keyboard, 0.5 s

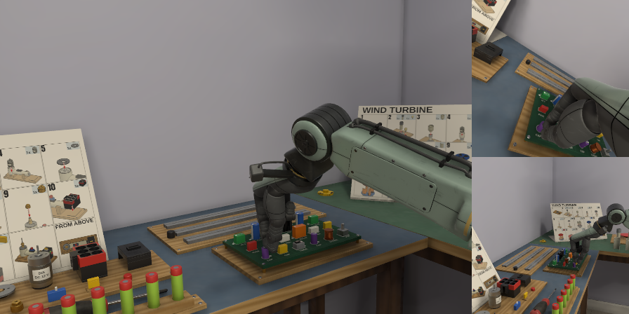R 53 291 739, -6 99 10, -31 -11 94, 0, tips 19 47 149, 23 61 150, 8 52 83, -13 49 74. Base. Camera 1104, -1 18 98, 100 4 0

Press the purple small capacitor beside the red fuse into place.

> d1 f7 s1 middle 0 0 1 ring 0 0 1
